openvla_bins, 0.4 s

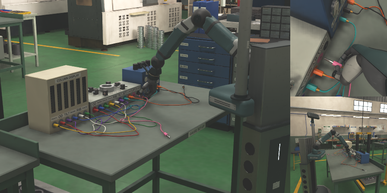R -22 11 2560, -67 74 -3, 49 47 73, 0, tips 19 35 106, 19 56 107, 6 45 63. Base. Camera 767, 0 -96 -28

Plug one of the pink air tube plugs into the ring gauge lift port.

127 128 129 128 128 128 0 127 121 134 126 134 134 128 128 127 128 128 128
